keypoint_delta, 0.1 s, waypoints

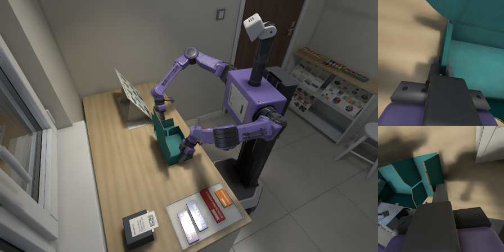R -163 943 1051, 13 93 -33, -37 36 86, 0. L -34 980 746, -44 87 -21, -39 2 92, 13. Base. Camera 1746, 1 69 73, 100 -2 0

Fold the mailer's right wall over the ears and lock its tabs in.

R504475490509496480478516552 L499502502506499484496499509 B500500500
